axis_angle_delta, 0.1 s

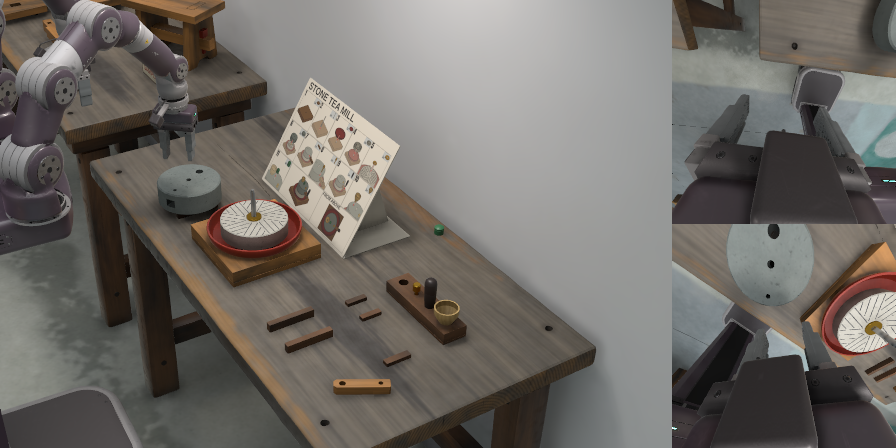R 436 23 198, 1 1 -100, 80 -60 0, 50. L 300 357 243, 0 0 -100, -1 -100 0, 94. Base. Camera -225 -2022 1395, 39 74 -55, 88 -47 0

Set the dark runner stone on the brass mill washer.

right position: 0.1 0.1 -0.1; rotation: -0.17 0.95 -0.27 0.1
left position: 0.1 0.1 -0.1
base: -0.4 4.8 -3.7
